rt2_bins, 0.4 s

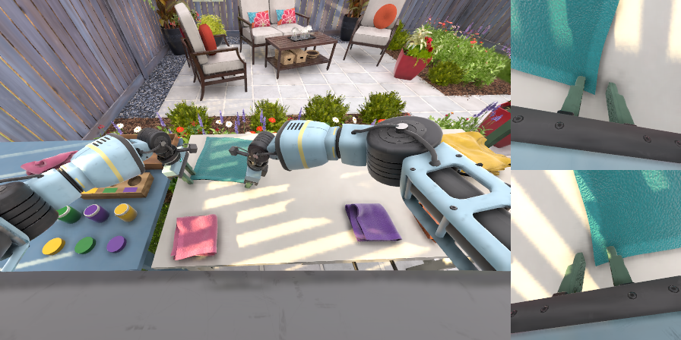R 550 25 804, 9 23 -97, 99 -15 6, 33. L 570 255 802, 5 -24 -97, -100 1 -5, 32. Base. Head 0 52. Camera 162 0 1360, 62 0 -78, 0 -100 0

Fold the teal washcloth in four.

0 130 128 123 128 128 128 187 130 128 122 128 128 128 192 128 128 128 128 128
